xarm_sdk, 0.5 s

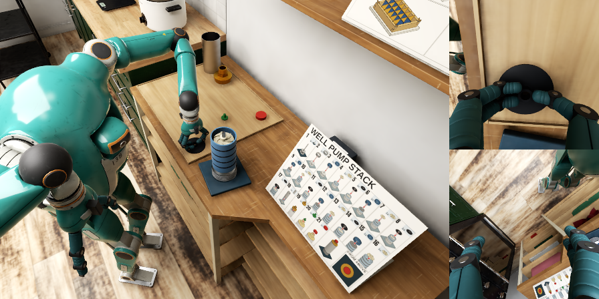R 254 -360 1135, 0 -1 -100, 0 100 -1, 126, tips 0 -75 146, 12 74 147, -12 74 147. L 343 199 812, 1 -1 -100, 78 63 0, 16, tips 0 21 129, 12 -11 130, -12 -14 130. Base. Camera 558 -613 1730, -7 66 -75, 99 10 -1
right.set_servo_cartesian([253.7, -359.7, 1135.1, -179.7, 0.1, 179.8])
right.set_gripper_position(850)
right.move_thumb(0.0, -74.9, 145.6)
right.move_index(11.5, 73.6, 146.7)
right.move_middle(-11.5, 73.6, 146.7)
left.set_servo_cartesian([343.4, 199.2, 812.0, -180.0, 0.6, 129.1])
left.set_gripper_position(109)
left.move_thumb(0.0, 20.6, 129.1)
left.move_index(11.5, -11.4, 130.1)
left.move_middle(-11.5, -14.0, 130.5)
base.move(0.0, 0.0, 0.0)

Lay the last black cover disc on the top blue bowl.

right.set_servo_cartesian([253.9, -359.7, 1135.1, -179.6, 0.0, 179.8])
left.set_servo_cartesian([343.1, 199.4, 825.8, -180.1, 0.6, 129.2])
left.set_gripper_position(0)
left.move_thumb(0.0, 15.8, 128.1)
left.move_index(11.5, -8.0, 129.1)
left.move_middle(-11.5, -10.4, 129.3)
base.move(-0.1, 0.1, 0.0)
